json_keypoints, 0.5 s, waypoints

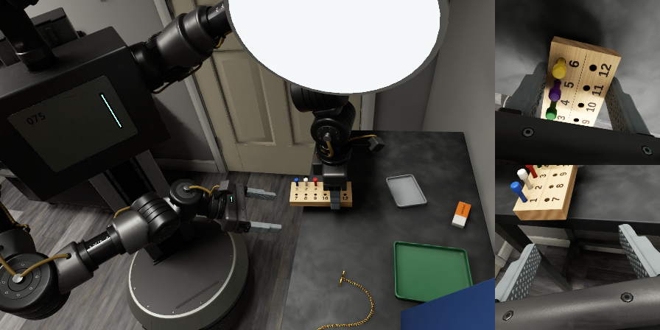R 437 290 31, 37 80 -47, 91 -42 0, 84. L 489 432 42, 0 1 -100, 77 -64 0, 60. Camera 879 117 654, -69 23 -69, 48 85 -20
{"right": {"points": [392.3, 193.7, 87.8, 389.5, 311.6, 31.2, 484.3, 267.7, 31.5]}, "left": {"points": [489.7, 431.7, 162.3, 520.1, 407.0, 42.1, 458.8, 457.6, 42.5]}}

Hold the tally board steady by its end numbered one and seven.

{"right": {"points": [401.0, 212.2, 83.8, 399.6, 329.5, 27.2, 491.7, 286.9, 27.4]}, "left": {"points": [498.5, 422.9, 142.5, 529.5, 408.9, 22.3, 466.8, 438.1, 22.6]}}
